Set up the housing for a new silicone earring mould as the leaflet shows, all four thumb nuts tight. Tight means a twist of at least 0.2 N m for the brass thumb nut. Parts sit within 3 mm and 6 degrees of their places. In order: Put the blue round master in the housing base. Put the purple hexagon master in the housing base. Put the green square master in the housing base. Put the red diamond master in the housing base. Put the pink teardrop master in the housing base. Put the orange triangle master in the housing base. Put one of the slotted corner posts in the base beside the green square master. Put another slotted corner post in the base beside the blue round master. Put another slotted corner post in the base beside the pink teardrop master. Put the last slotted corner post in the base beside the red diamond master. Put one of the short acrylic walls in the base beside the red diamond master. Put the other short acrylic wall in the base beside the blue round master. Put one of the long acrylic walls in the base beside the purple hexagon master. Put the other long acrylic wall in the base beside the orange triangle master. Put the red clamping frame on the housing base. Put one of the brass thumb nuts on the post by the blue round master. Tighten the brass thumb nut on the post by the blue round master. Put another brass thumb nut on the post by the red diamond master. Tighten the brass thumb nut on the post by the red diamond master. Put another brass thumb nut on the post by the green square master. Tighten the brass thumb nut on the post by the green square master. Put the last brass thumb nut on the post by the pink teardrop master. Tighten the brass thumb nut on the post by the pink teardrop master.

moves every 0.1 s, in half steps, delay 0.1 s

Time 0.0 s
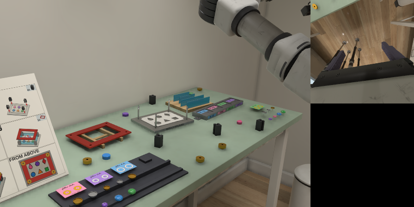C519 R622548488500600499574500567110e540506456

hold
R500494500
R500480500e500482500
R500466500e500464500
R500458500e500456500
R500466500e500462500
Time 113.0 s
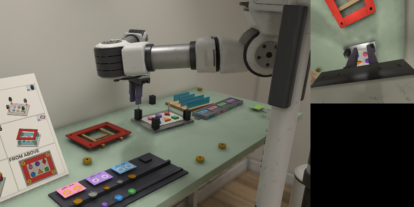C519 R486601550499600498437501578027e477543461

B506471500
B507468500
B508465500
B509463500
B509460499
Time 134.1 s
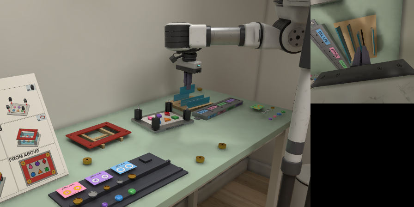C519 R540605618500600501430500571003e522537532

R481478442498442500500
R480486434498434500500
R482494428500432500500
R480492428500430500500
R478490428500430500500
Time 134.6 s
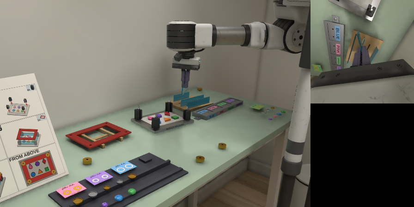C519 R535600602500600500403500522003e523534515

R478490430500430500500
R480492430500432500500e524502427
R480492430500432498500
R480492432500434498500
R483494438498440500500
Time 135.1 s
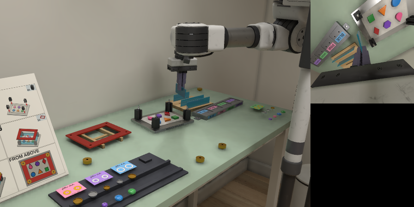C519 R530597583500600501408501460003e529533495

R489508457498460500500
R494522479500480500500
R497522492500492500500
R500514498
R500506500
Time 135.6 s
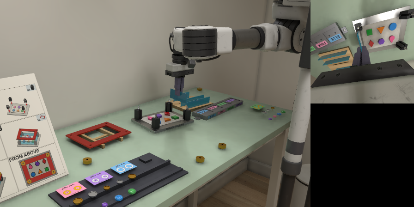C519 R527600575500600500422500437003e533534486

hold
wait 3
R500502500
R500508502
R498512502
R498512500
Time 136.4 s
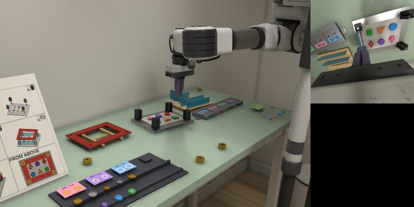C519 R527602575500600500422500438003e533535486

R500510500
R500510500
R500512500
R500512500
R500510500
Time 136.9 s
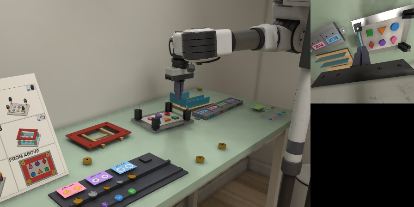C519 R527605575500600500422500438003e533536486

R500508500
R500508500
R500508500
R500510500
R500510500
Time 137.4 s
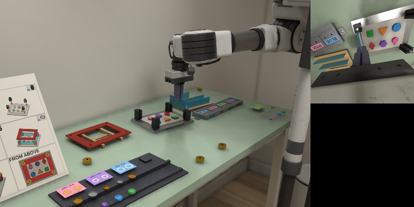C519 R527607575500600500422500438003e533537486

R500510500
R500510500
R500510500
R500510500
R498510500
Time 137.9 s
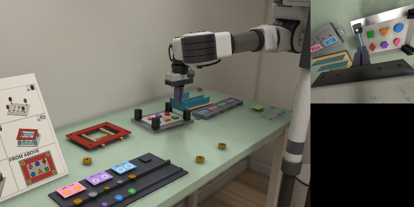C519 R527610575500600500422500438003e533539486

R498510500
R500510500
R500512500
R500512500
R500510500
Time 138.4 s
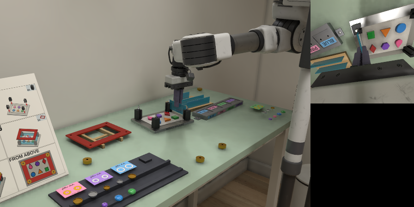C519 R527613575500600500422500438003e533540487

R500510500
R500510500
R500508500
R500506500
R500506500
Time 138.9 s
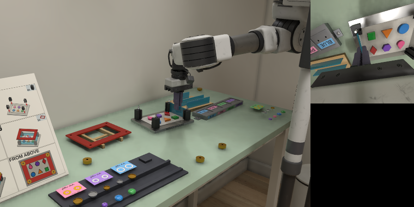C519 R527616575500600500422500438003e533541487

R500506500
hold
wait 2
R500502500500500500511
hold
hold
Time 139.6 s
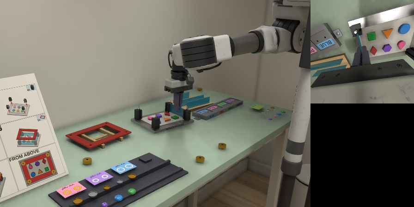C519 R527616575500600500422500438003e533542487

hold
R500496500
R500478500e502496498
R500462502500502500500
R503454510500508500500
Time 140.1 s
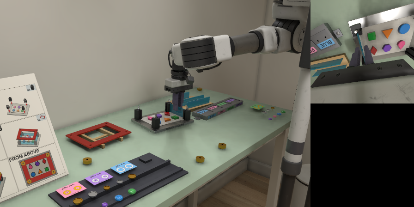C519 R527614575500600500422500438014e533541487

R504456522500518500506
R507472540500534500500
R508488555500546500500
R510496571500558500500
R511496579500566500500
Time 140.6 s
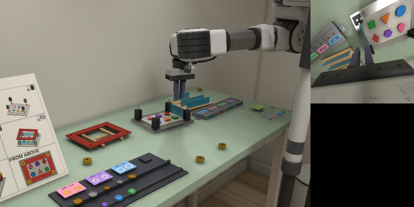C519 R528606583500600500410500457016e529537494

R514494583500568500500
R514494583500568500500
R512494583500570500500
R512496583500570500500e488500586
R512496583500570502500e493504581
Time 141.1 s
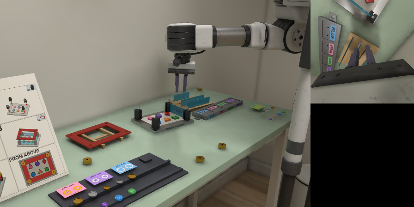C519 R532605607500600500403500524020e522535521

R513494581500568502500
R513492577500566500500
R510500567500558500500
R505512546502538500500
R502524522502518500500
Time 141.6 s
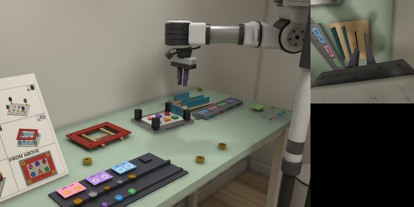C519 R535604625500600499429500571020e522535537

R501520508
R500512502500502500500
R500506500
hold
hold
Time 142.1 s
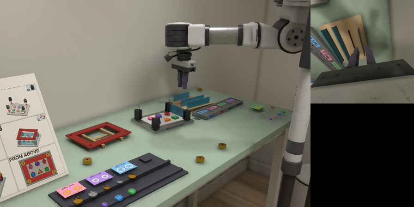C519 R535608628500600500436500577020e522537540

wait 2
R500516498
R500532496
R500538496
R498534498
R498530500
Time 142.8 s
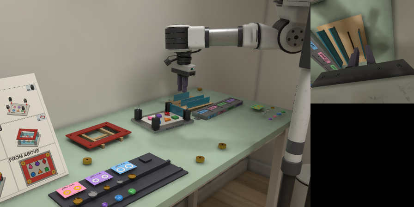C519 R535614628500600500436500576020e523540540

R500524500
R500514500
hold
hold
R502500500502500500480
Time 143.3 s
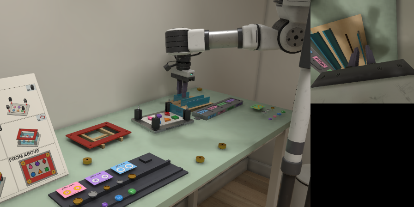C519 R535618628500600500436500576020e523542540

hold
R500500500
hold
hold
hold
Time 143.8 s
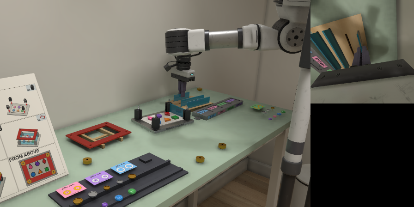C519 R535618628500600501436500576003e523542540

hold
hold
R500480500
R500458498
R495438491500494500500
R488430479500486500500
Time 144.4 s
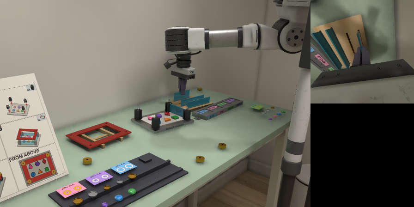C519 R535614628500600501436500576003e523540539

R477442458500476500500e497476452
R468462435500464500500
R458480416500452498500
R453490405498444498500
R450494399498442500500
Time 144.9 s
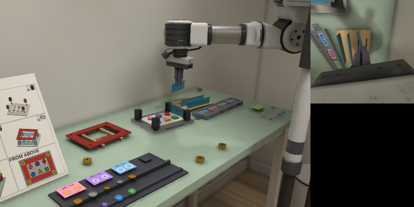C519 R528601614500600501418499557003e522534525

R448494397500440500500
R448492395500440500500
R448492395500440500500e530498406
R446492397498440500500e532498414
R448492397498440498500
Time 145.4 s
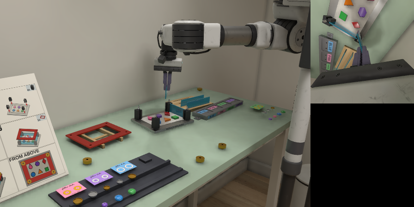C519 R513599584500600501400500499003e529532494

R448492395500440500500
R448492397500442500500
R448492401500444500500
R454496411498448500500
R469510439498464500500
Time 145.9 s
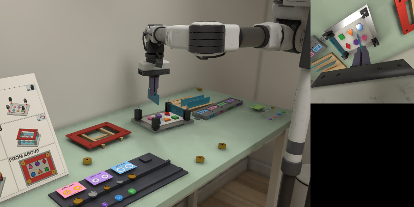C519 R501597560500600501412500452003e538531478

R484522470500482500500
R495522491500494500500
R500514498
R500506500
hold
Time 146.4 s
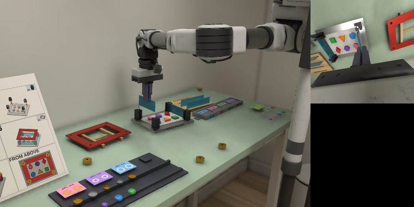C519 R497601551500600500422500437003e541532474

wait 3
R500502500
R500506500
R502510500
R502512500
R500512498
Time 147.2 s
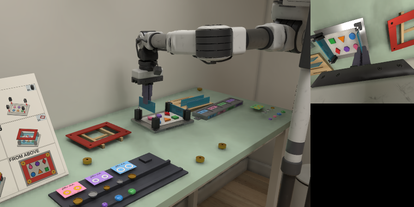C519 R497602551500600500422500438003e541533474

R500512498
R500512500
R500512500
R500510500
R500508500
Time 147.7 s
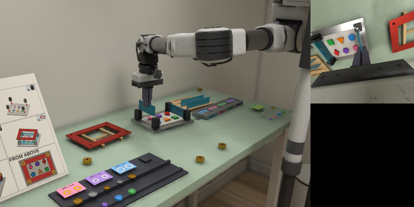C519 R497606551500600500422500438003e541534474

R500508500
R500508500
R500510500
R500510500e500512502
R500510500
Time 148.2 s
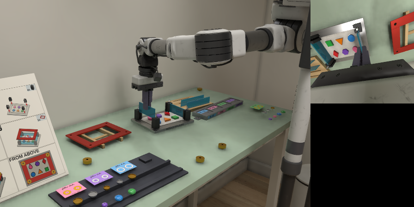C519 R497608551500600500422500438003e541535474

R500510500
R500510500
R500510500
R500510500
R500512500
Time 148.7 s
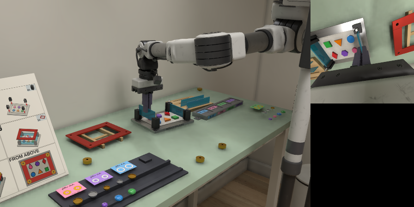C519 R497611551500600500422500438003e541538474

R500512500
R500510500
R500508500
R500510500
R500510500
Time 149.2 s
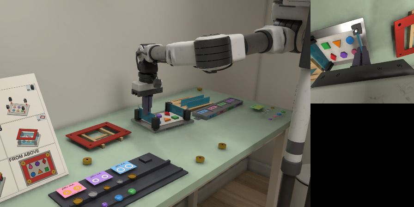C519 R497614551500600500422500438003e541539474

R500510500
R500508500
R500508500
R500506500
R500504500
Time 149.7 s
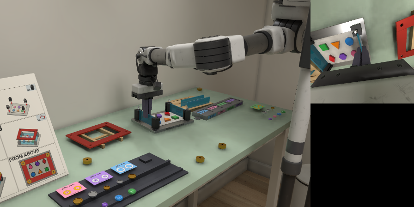C519 R497616551500600500422500438003e541540474

R500504500
hold
hold
R500500500
hold
hold
hold
R500500500500500500511
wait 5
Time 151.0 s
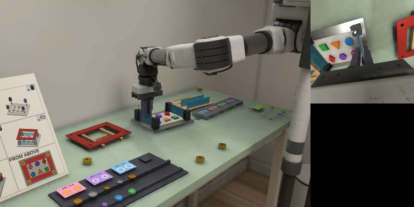C519 R497616551500600500422500438014e541540474

R500496500
R500480500
R502464502500502500500
R509458509500506500500
R518460518500514500506
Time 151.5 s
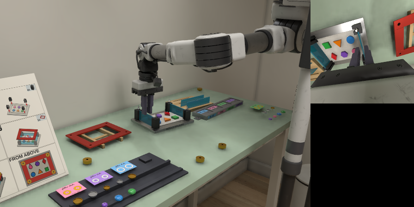C519 R498610551500600500421500439014e541537474

R532474533500526500500
R548488547500538500500
R562494563500548500500
R571496574500556500500
R577496578500560500500
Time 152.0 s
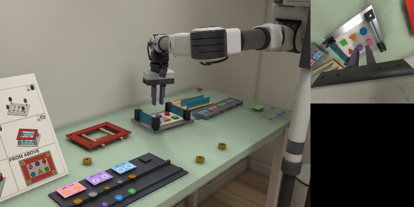C519 R509606563500600500406500467020e538534478

R579496577500562500500e468502556
R577496578500562498500e467506562
R577496578500562498500e468504570
R577496578500560500500e466498576
R577496578500560500500e471500582
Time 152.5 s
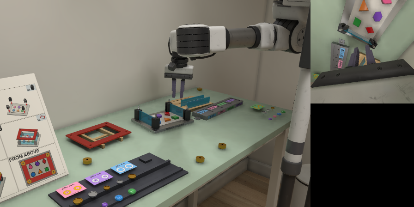C519 R531605586500600500404500528020e528534497

R577496578500560500500e472500592
R575496578500560500500e478500593
R573498572500558500500e482504591
R562500563500550500500
R539514540500530498500
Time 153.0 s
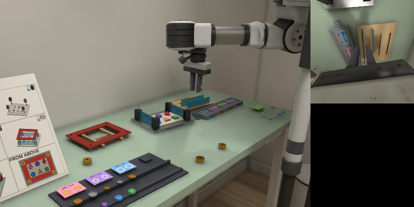C519 R549604604499600500429500570020e523534517

R516524516502512498500
R502520504
R500512500
hold
hold
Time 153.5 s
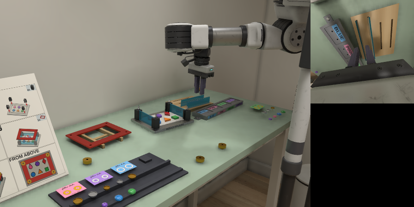C519 R552608608500600500436500576020e522536524

hold
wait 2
R500516500
R500532498
R500536498500500498500
R500532498
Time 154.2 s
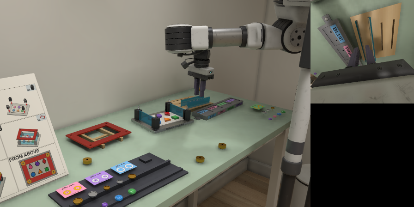C519 R552612607500600500435500576020e522539524

R498528500
R500524500
R500514500
hold
R500500500
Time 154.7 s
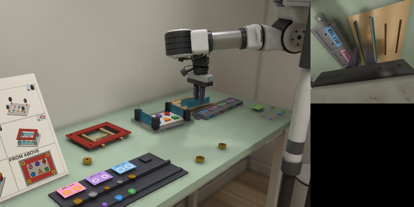C519 R552618607501600500435501576020e522541524

R502500500500500500480
hold
R500500500
hold
hold
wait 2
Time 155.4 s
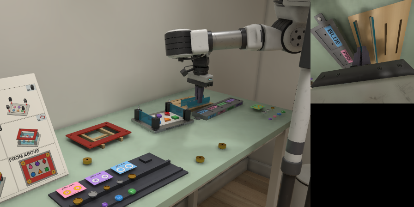C519 R552618607501600500435501576003e522541524

hold
R500480500
R500460498
R491440495
R481430488e501468476
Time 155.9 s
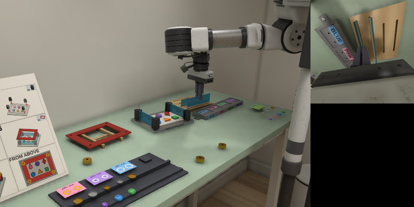C519 R552611607501600500435500576003e522537523

R461440474
R443460460
R426476450500502500500
R415484443
R408488438498502502500
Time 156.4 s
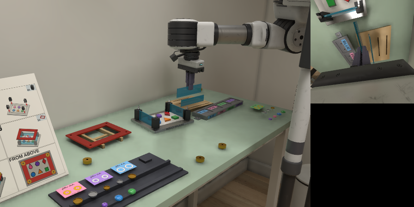C519 R538601598501600500436500577003e523532511

R406490436
R404490436
R406488436e522496445
R411488440500502502500e519500454
R419492445
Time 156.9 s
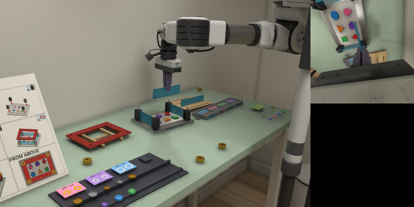C519 R511598579500600500437500578003e530529492

R444506464
R472524481
R491522495
R498514500
hold
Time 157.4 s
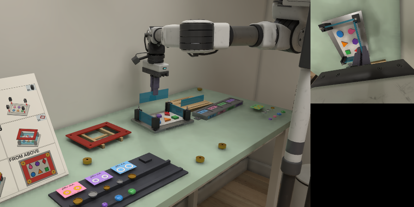C519 R503601574500600500437500578003e531531489

hold
R502500500
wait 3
R500502500
R500508500
R500510500
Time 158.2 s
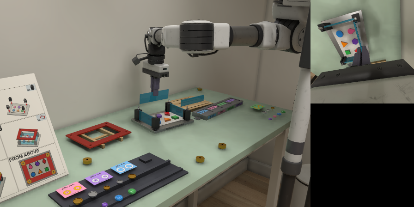C519 R503601574500600500437500578003e531531489

R502512500
R502512498
R500512498
R500512500
R500512500
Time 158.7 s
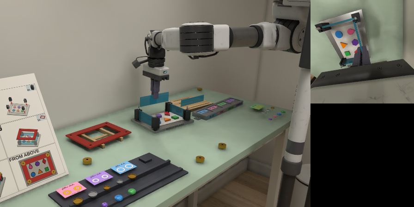C519 R504605574500600500437500578003e531533489

R500510500
R500508500
R500506500
R500508500
R500510500
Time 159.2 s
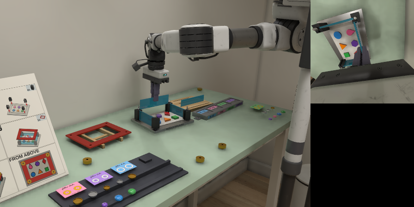C519 R504607574500600500437500578003e531534489

R500510500
R500510500
R500510500
R500510500
R500510500
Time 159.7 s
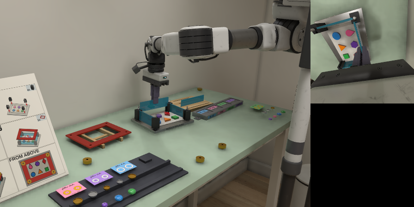C519 R504610574500600500437500578003e531535490

R498510500
R498510500
R500510500
R500510500
R500510500
